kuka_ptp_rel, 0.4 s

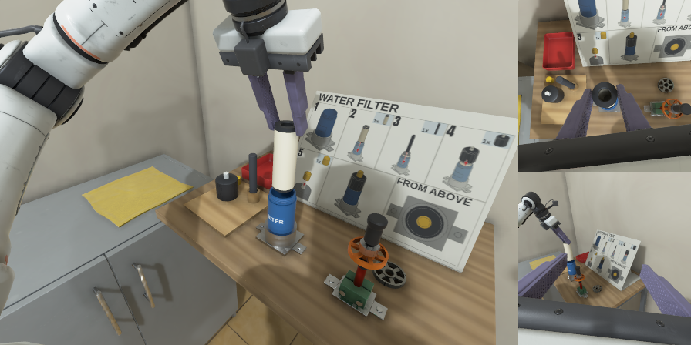R joints 68 134 -41 121 7 55 -49, 317 -306 381, 66 74 -14, 71 -68 -20, 128. L joints 121 49 -78 101 -86 104 53, 494 241 266, 48 0 -88, 1 -100 0, 42. Torso joints 259. Base. Head 35 30. Camera 144 52 394, 71 50 -49, 58 -82 0

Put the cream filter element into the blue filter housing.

L: PTP_REL {A1 -2.76, A2 2.00, A3 -0.69, A4 3.97, A5 -1.60, A6 -2.50, A7 1.55}
L: GRIP(32.4)
